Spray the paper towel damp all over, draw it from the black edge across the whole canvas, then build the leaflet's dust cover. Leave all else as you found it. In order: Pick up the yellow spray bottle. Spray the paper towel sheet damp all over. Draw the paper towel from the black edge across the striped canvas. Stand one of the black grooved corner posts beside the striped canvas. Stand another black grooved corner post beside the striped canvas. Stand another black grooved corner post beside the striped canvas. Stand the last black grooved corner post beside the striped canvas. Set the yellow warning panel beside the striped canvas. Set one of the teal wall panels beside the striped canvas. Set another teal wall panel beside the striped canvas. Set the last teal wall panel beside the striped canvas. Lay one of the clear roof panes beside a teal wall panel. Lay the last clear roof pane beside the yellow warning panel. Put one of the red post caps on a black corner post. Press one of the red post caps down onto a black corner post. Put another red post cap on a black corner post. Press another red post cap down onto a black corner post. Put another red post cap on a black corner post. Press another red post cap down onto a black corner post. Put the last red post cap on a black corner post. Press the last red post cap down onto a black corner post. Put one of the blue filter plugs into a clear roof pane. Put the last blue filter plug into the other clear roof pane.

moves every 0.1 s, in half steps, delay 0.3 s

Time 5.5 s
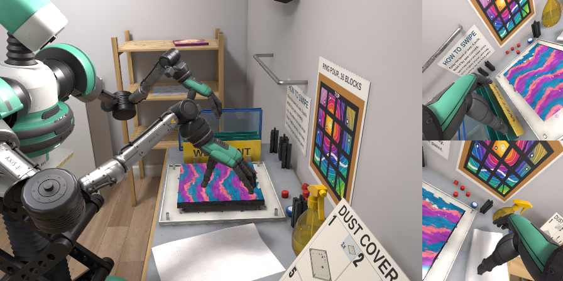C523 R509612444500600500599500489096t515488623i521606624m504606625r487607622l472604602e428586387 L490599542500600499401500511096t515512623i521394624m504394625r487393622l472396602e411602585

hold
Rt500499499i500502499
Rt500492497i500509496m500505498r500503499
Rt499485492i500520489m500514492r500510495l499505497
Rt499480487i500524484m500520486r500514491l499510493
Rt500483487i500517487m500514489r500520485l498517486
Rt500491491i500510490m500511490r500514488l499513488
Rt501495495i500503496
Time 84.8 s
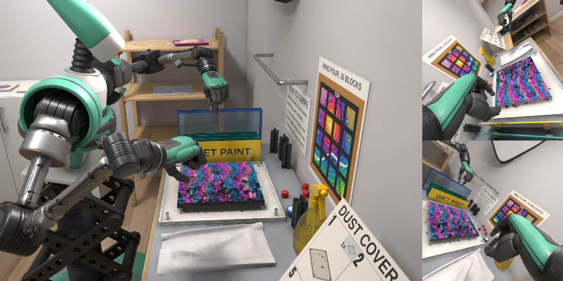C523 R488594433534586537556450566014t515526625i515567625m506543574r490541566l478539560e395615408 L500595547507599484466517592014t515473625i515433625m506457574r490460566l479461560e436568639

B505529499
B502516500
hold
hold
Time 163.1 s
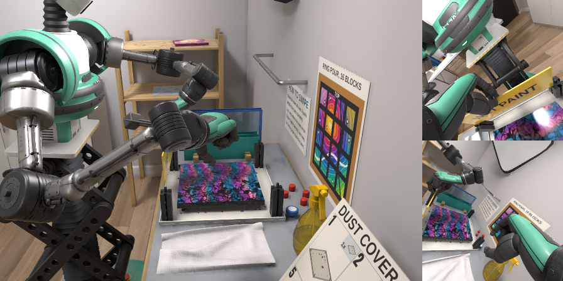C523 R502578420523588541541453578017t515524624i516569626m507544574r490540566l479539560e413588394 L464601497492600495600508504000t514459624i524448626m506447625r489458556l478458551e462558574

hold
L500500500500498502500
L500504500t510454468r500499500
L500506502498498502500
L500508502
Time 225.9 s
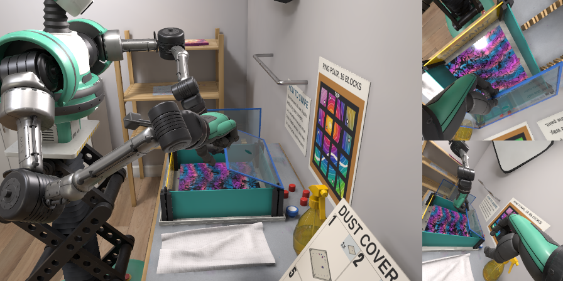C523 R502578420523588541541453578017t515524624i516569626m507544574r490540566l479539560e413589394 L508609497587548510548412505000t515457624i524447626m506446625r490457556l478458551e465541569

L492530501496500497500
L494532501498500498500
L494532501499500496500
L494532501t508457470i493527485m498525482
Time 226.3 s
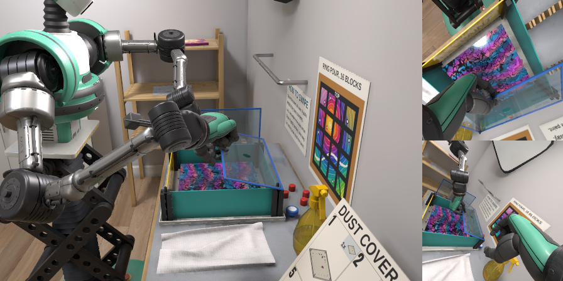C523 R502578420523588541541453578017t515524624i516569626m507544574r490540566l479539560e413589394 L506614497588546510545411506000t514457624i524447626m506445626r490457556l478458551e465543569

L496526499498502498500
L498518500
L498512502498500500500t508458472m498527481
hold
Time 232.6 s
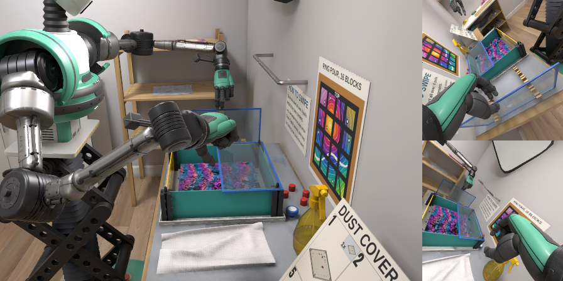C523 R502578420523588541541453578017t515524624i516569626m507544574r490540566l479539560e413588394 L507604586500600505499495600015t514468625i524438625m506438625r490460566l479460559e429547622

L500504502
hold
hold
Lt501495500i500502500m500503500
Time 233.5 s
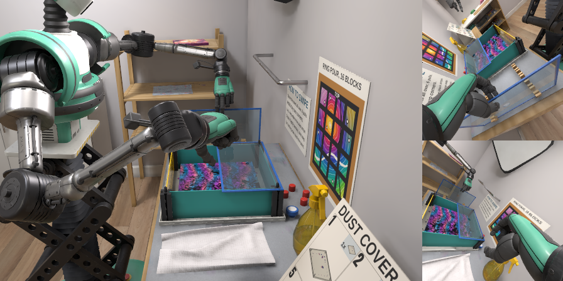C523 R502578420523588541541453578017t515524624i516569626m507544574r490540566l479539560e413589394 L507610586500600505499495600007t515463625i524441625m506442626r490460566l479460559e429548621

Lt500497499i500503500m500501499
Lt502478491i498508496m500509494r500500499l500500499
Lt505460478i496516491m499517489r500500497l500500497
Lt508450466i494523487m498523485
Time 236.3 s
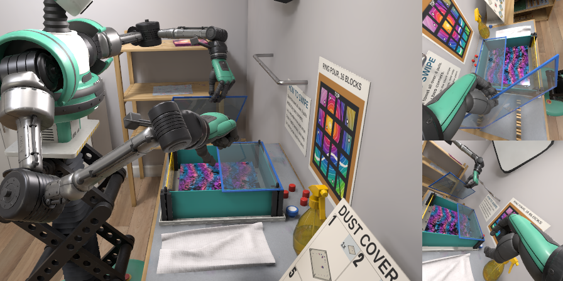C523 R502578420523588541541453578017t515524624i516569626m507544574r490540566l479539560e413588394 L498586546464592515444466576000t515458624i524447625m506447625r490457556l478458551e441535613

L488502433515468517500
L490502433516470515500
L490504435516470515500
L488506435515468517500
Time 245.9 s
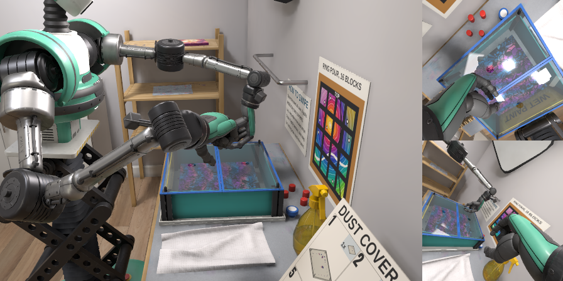C523 R502578420523588541541453578017t515524624i516569626m507544574r490540566l479539560e413588394 L508608505416555497445416501011t515466624i524441625m507440626r490460566l479461560e465548554

L498500500
hold
hold
hold
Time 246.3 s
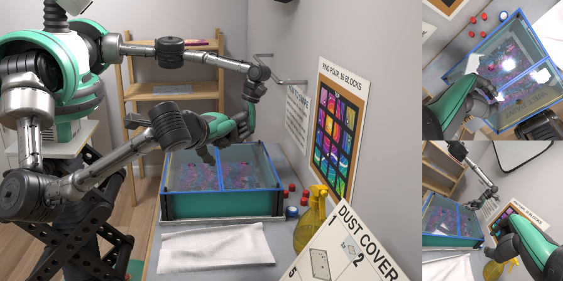C523 R502578420523588541541453578017t515524624i516569626m507544574r490540566l479539560e413588394 L509605505416555497445416501011t515466624i524441625m507440626r490460566l479461560e465546554

R500504500 L500498500
R500510500e503514505 Le503502507
R500518500e505524505 L500496500e506506513
R500524500e506532503 Le509512518
R502528500e506534503 Le509512518
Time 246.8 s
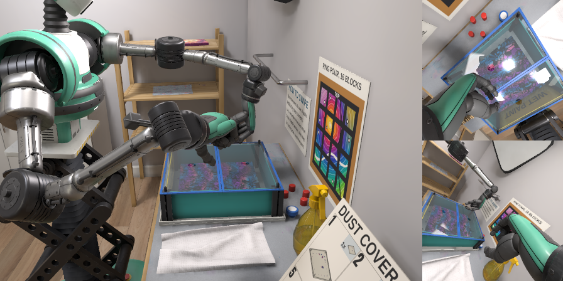C523 R502578420523588541541453578017t515524624i516569626m507544574r490540566l479539560e413589394 L508605505416555497445416501011t515466624i524441625m507440626r490460566l479461560e465546555

R500532500500500502500e506540503 Le511516518
R500536500e506544503 Le511518520
R500540500e506548503 L498498498e512522521
R500540500e504550503 L500496498498500502500e513524519
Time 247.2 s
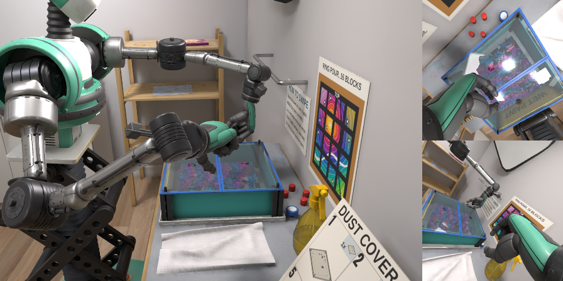C523 R502584420523588541541453578017t515524624i516569626m507544574r490540566l479539560e414595395 L508605505416555497445416501011t515466624i524441625m507440626r490460566l479461560e467548558

R500542500e504552503 Le513524519
R500540500e506552501 Le513524517
R500538502e506550501 L498498500e513526517
R498534500e504546501 Le512526514
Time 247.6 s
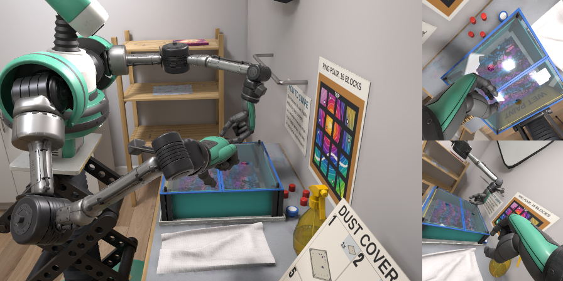C523 R502593420523588541542453578017t515524624i516569626m507544574r490540566l479539560e416607396 L508605505416555497445416502011t515466624i524441625m507440626r490460566l479461560e470554563

R498530500e504540503 Le510522510
R498526500e504536503 L500498500e509518508
R500520500e504530503 Le507516505
R500514500e504522503 L500502500
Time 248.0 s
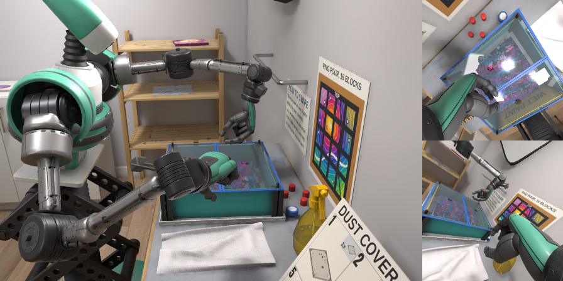C523 R502601420523589541542454578017t515524624i516569626m507544574r490540566l479539560e417615396 L508605505416555497445416502011t515466624i524441625m507440626r490460566l479461560e472558565

R500506502500500498500e502514502 L500502500
R498502502
L498500500
hold
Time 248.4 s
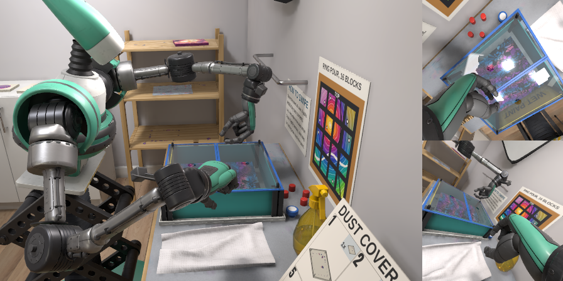C523 R502605420523588541541453578017t515524624i516569626m507544574r490540566l479539560e418621396 L508605505416555497445416502011t515466624i524441625m507440626r490460566l479461560e474561567

hold
hold
R518500522495498503500t500497500i499503500 L494492521493510495500
R538500548491496504500 L486480542486520485500
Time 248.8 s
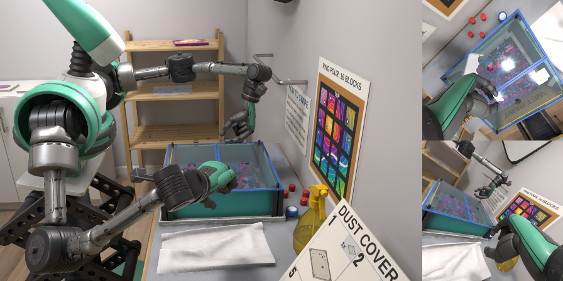C523 R502605420524588541541453578017t515524624i516569626m507544574r490540566l479539560e418622397 L508605505416555497445416502011t515466624i524441625m507440626r490460566l479461560e474562567

R558500574487492506500 L482468566480530478500
R567500588485492505500 L476462577476536477500
R572500593483492505500 L475458583476540475500e456490604
R574502595483490505500 L475458581474540475500e449492598
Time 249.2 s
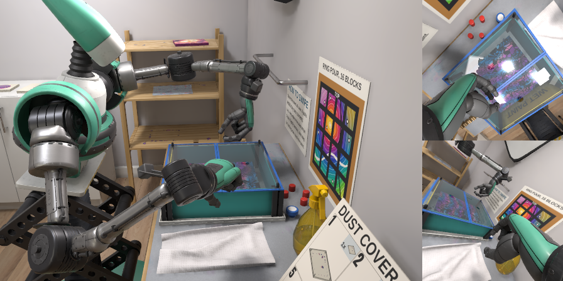C523 R506606424521590539541456580020t515522624i515571626m507544574r490540566l479539560e421620396 L507603509419558500442419509011t515466624i524441625m507440626r490460566l479461560e472561574

R574502595483490505500 L473458580474540475500
R574500595483492505500 L473462582474538475500
R574500595483492505500 L474466585474538475500
R574500595483490505500 L474472585474540475500
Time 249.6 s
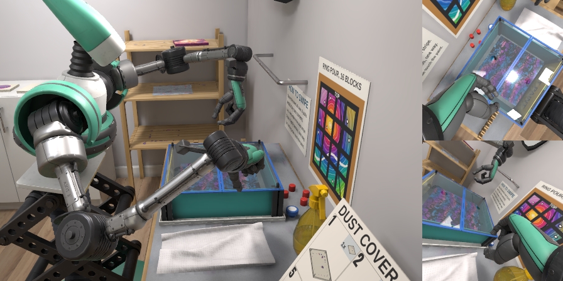C523 R520606442514595529537468587021t515522624i515572626m507544574r490540566l479539560e438613397 L503595526432573509435435540011t515466624i524441625m507440626r490460566l479461560e464559595

R574500595483490505500 L472478584476540475500
R574500595483490505500 L472484584476540475500
R574500597483490503500 L472490584474540475500
R572504595483490503500 L472496584474540473500
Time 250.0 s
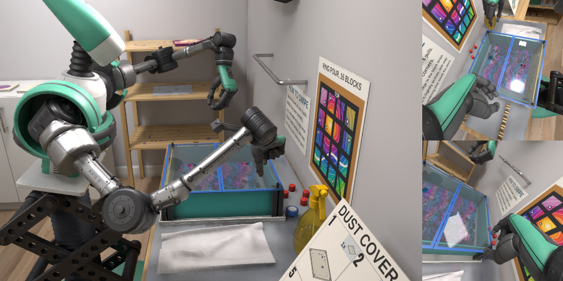C523 R535607461507598518532481593021t515522624i515572626m507544574r490540566l479539560e458606410 L498588544450586510441458568011t515466624i524441625m507440626r490460566l479461560e451562612

R562524581485492503500 L472502586474540473500e417514542
R547546564487494502500 L474506587474540475500
R526568535 L474508585476540475500
R510576514 L474508585476538475500
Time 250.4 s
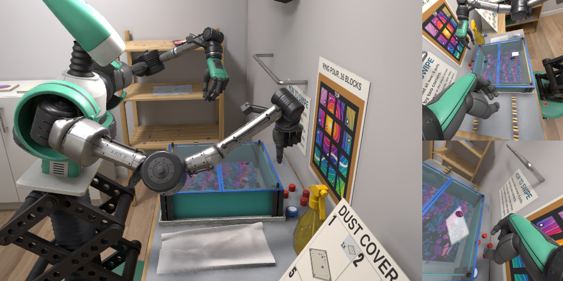C523 R551608480502600506526494596021t515522624i515572626m507544574r490540566l479539560e474593430 L494587561470595505458482589011t515466624i524441625m507440626r490460566l479461560e434567624

R502568500 L475508579476536475500
R500546502 L477508571480534478500
R500526502 L482508554485526483500
R500514502 L489506537490518490500
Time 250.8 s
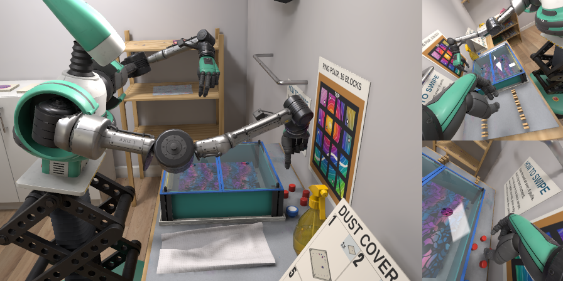C523 R557620488500600500523499597021t515522624i515572626m507544574r490540566l479539560e477589442 L489588579487599492484506599011t515466624i524441625m507440626r490460566l479461560e419570630

R500506500 L494502519495510495500
L498500510498506498500
hold
R500500500 L500500502
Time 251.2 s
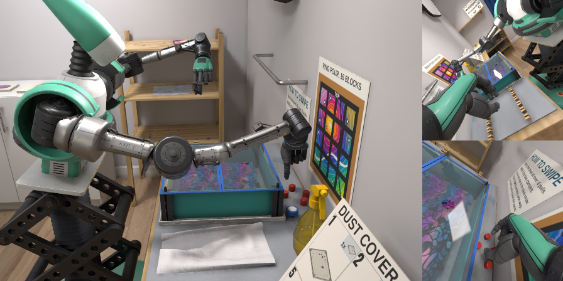C523 R557627488501600501523499597021t515522624i515572626m507544574r490540566l479539560e476592442 L486590591497598480506520598011t515466624i524441625m507440626r490460566l479461560e412570631

hold
hold
hold
hold
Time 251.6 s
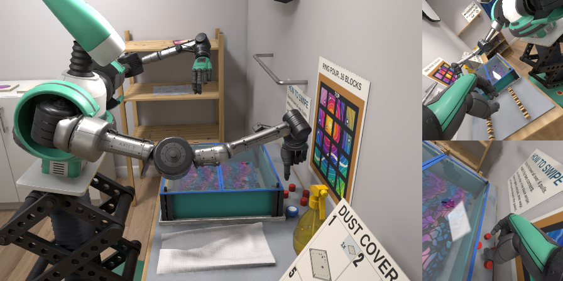C523 R557627488501600501523499597021t515522624i515572626m507544574r490540566l479539560e476592442 L486590592498598480508520598011t515466624i524441625m507440626r490460566l479461560e413570631

R500504500
R498526500
R498552500498500500500
R498568500
R498566500
R498556498
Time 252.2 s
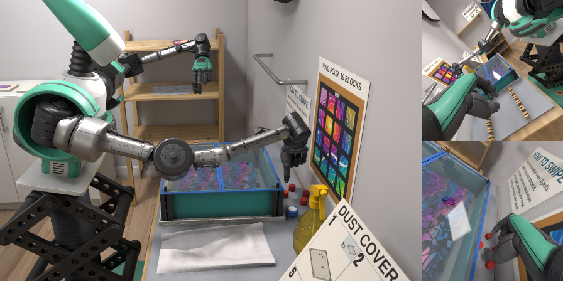C523 R557631488501600501523499597021t515522624i515572626m507544574r490540566l479539560e475593442 L486590592498598480507520598011t515466624i524441625m507440626r490460566l479461560e413570631

R500540498500500500500
R500522500
hold
hold
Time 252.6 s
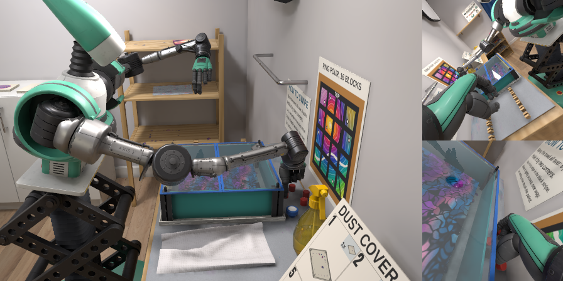C523 R557644488501600500523500597021t515522624i515572626m507544574r490540566l479539560e474598443 L486590592498598480507520598011t515466624i524441625m507440626r490460566l479461560e413570631

hold
Rt500504500i500495500
Rt500506500i500493500
Rt500506500i500493500
Rt500505500i501492500
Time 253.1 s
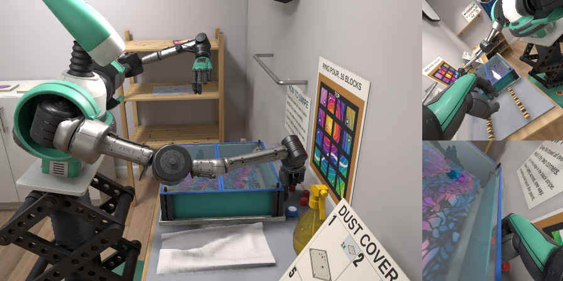C523 R557646488501600500523500597021t515522624i515572626m507544574r490540566l479539560e474598444 L486590592498598480507520598011t515466624i524441625m507440626r490460566l479461560e413570631

Rt500505500i501492500
Rt500504500i501492500
Rt500503499i500495498
Rt501509497i502489496m500500498r500500498l500500498
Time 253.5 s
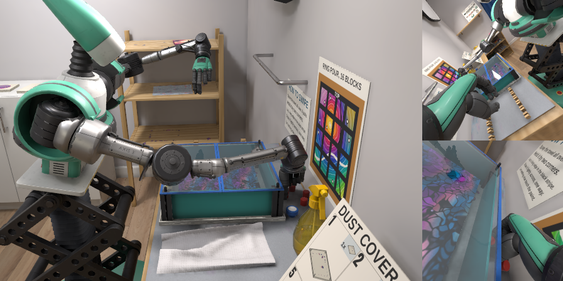C523 R557646488501600500523500597010t515528625i515563626m507544574r490540566l479539560e474598444 L486590592498598480507520598011t515466624i524441625m507440626r490460566l479461560e413570631

Rt502516495i503484494m500500497r500500497l500500497
Rt502518494i503483493m500500497l501500497
Rt502518494i503482493m500500497r500500497l501501497
Rm500500497r500500497
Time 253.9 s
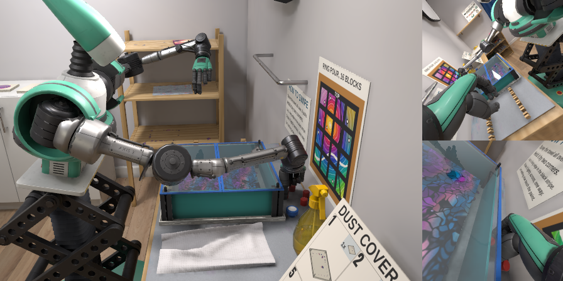C523 R557646488501600500523500597008t515529624i516560626m507544573r490540565l479539559e474598444 L486590592498598480507520598011t515466624i524441625m507440626r490460566l479461560e413570631

Rt501517495m500500497l500500498
Rm500500497r500500497l500500498
hold
R500496500t503517495m500500497r500501497l500501498
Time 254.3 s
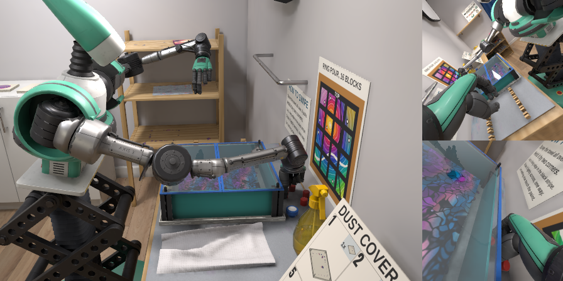C523 R557646488501600500523500597007t515530624i517559626m507544569r490540561l479540555e474598444 L486590592498598480507520598011t515466624i524441625m507440626r490460566l479461560e413570631

R500474500
R500446500m500500497l500501498
R500428500m500501498r499501498
R496420497
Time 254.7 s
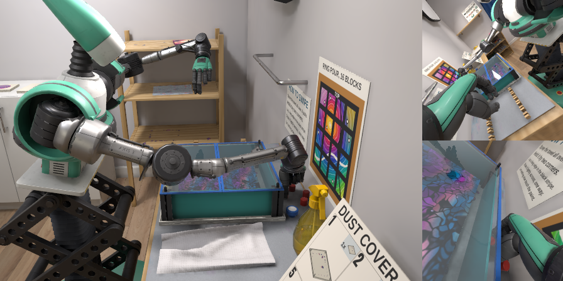C523 R557645488501600500523500597007t514530624i517559626m507544566r490541558l479540553e474598444 L486590592498598480507520598011t515466624i524441625m507440626r490460566l479461560e413570631

R489412496500498500500
R477404492500494500500t504518495m500500499r500502499l500501500
R460402486500488500500
R440410481500484502500e494496456
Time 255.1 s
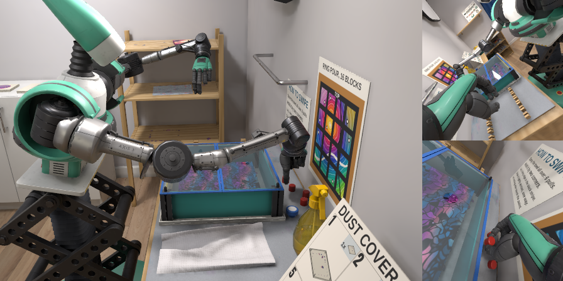C523 R557630488501600500523500597007t515530624i517559626m507545563r490542556l478541551e475595442 L486590592498598480507520598011t515466624i524441625m507440626r490460566l479461560e413570631

R420432473500480502500
R405454466500476502500
R395476464502474502500
R391488464502472502500e462532432
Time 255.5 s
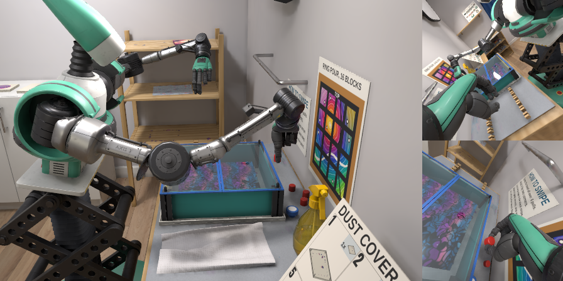C523 R544609484502600500512500599007t516530624i517559626m507545562r490543556l478542551e474594432 L486590592498598480507520598011t515466624i524441625m507440626r490460566l479461560e413570631

R389496461500472502500e457518423
R389500461499472504500e452504416
R389502463499470504500e449502422
R389502463501470504500e445494423
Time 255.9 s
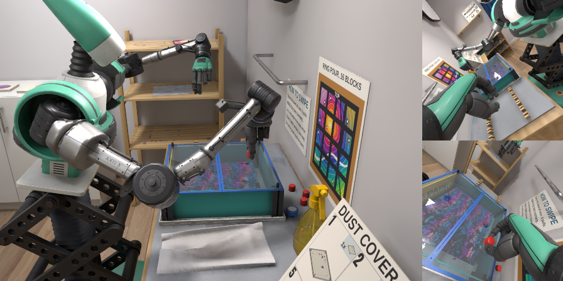C523 R525606478502600500495500600007t516530624i517559626m507545562r490543556l478542551e468600422 L486590592498598480507520598011t515466624i524441625m507440626r490460566l479461560e413570631

R389502463502472502500e442494430
R389502463502472502500e440498438
R389504463501472504500 L498500500
R391508464499472504500
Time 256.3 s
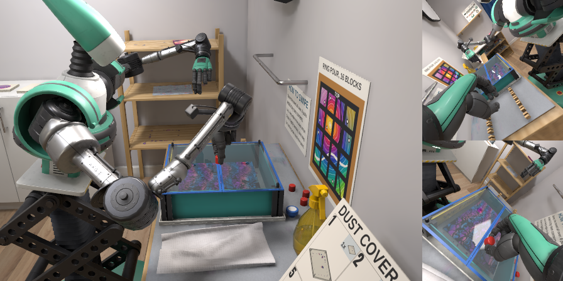C523 R502606470502600500475501597007t516530624i517559626m507545562r490543556l478542551e457600405 L486590592498598480507520598011t515466624i524441625m507440626r490460566l479461560e413570631

R397518465500474502500
R408528469502476502500
R439536479502484502500
R469538490500492502500
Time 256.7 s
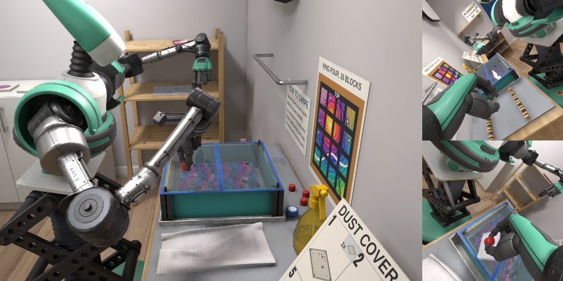C523 R479607463502600499457501590007t516530624i517559626m507545562r490543556l478542551e444600392 L486590592498598480507520598011t515466624i524441625m507440626r490460566l479461560e412570631

R488530498500496502500t504517495i501483494
R496518499
R498508498
hold
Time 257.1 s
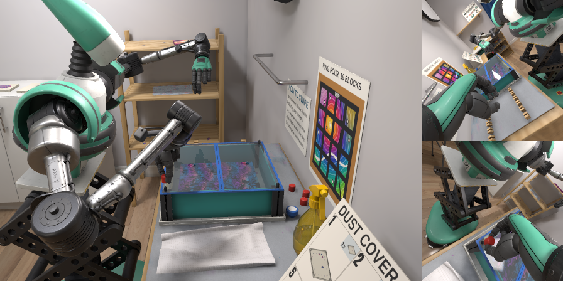C523 R468614459501600500448501585007t516530624i517559626m507545562r490543556l478542551e432598385 L485590592498598480507520598011t515466624i524441625m507440626r490460566l479461560e412570631

hold
Rt500517495
hold
hold
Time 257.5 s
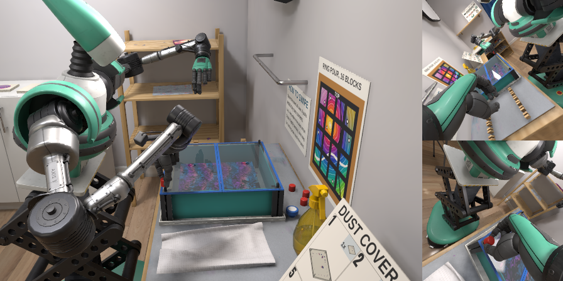C523 R467616459501600500447501585007t518530624i515560626m507545562r490543556l478542551e430598384 L485590592498598480507520598011t515466624i524441625m507440626r490460566l479461560e413570631

R500502502
R499506504
R499508504498500500500
R500508502
